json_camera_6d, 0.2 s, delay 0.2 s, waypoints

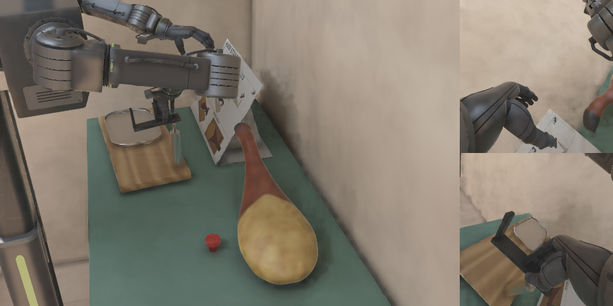R -194 -100 1496, 1 85 53, -46 -47 76, 18, tips 14 24 104, 18 55 105, 4 54 104, -11 57 102, -23 53 92. L -89 -286 1514, 56 77 30, -79 38 49, 66, tips 13 0 105, 18 -78 105, 3 -78 105, -10 -79 102, -24 -80 90. Base. Camera 909, -1 -85 -53
{"right": {"position": [-0.194, -0.100, 1.496], "rotation": [-0.890, 0.248, -0.384, -0.457, -0.466, 0.757], "gripper": 0.018, "thumb": [0.014, 0.024, 0.104], "index": [0.018, 0.055, 0.105], "middle": [0.004, 0.054, 0.104], "ring": [-0.011, 0.057, 0.102], "little": [-0.023, 0.053, 0.092]}, "left": {"position": [-0.089, -0.286, 1.514], "rotation": [-0.263, 0.508, -0.820, -0.787, 0.379, 0.487], "gripper": 0.066, "thumb": [0.013, 0.000, 0.105], "index": [0.018, -0.078, 0.105], "middle": [0.003, -0.078, 0.105], "ring": [-0.010, -0.079, 0.102], "little": [-0.024, -0.080, 0.090]}, "base": [0.000, 0.000, 0.000]}

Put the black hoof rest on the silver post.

{"right": {"position": [-0.193, -0.095, 1.501], "rotation": [-0.869, 0.210, -0.448, -0.492, -0.467, 0.735], "gripper": 0.003, "thumb": [0.014, 0.047, 0.095], "index": [0.017, 0.042, 0.101], "middle": [0.004, 0.048, 0.102], "ring": [-0.010, 0.054, 0.101], "little": [-0.023, 0.053, 0.092]}, "left": {"position": [-0.089, -0.286, 1.514], "rotation": [-0.263, 0.508, -0.820, -0.787, 0.379, 0.487], "gripper": 0.066, "thumb": [0.013, 0.000, 0.105], "index": [0.018, -0.078, 0.105], "middle": [0.003, -0.079, 0.105], "ring": [-0.010, -0.079, 0.102], "little": [-0.024, -0.081, 0.089]}, "base": [0.000, 0.001, -0.001]}
